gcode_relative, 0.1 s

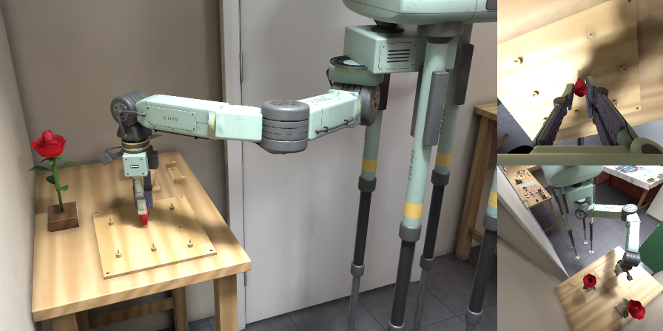R 771 57 63, 0 0 -100, -13 -99 0, 20. Base. Camera 696 1138 635, -16 -90 -41, -98 18 -1

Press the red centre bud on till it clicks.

G91 G1 X-0.1 Y0.1 Z6.0 A0.0 B0.0 C0.0 S0.0
